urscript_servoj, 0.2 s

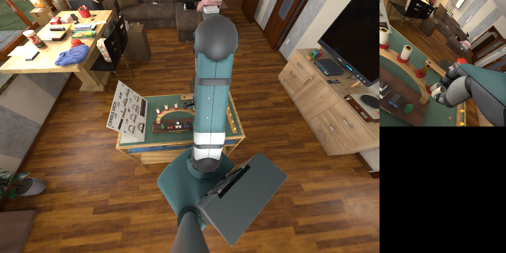R joints 39 23 141 -22 0, 392 -246 1015, 0 0 -100, 78 -62 0, 12, tips 15 34 124, 24 62 125, 7 61 125. Torso joints 775. Base. Camera -9 131 1709, 38 -31 -87, -63 -77 0
servoj([0.6745, 0.4059, 2.4663, -0.3791, -0.0065])
rq_move(223)
set_thumb([0.015, 0.034, 0.124])
set_index([0.024, 0.062, 0.125])
set_middle([0.007, 0.061, 0.125])
set_torso([0.775])
set_base([0.000, 0.000, 0.0000])

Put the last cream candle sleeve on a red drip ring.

servoj([0.5903, 0.3370, 2.4148, -0.2586, -0.0021])
rq_move(255)
set_thumb([0.016, 0.043, 0.121])
set_index([0.023, 0.057, 0.123])
set_middle([0.006, 0.056, 0.123])
set_base([0.000, 0.000, -0.0005])
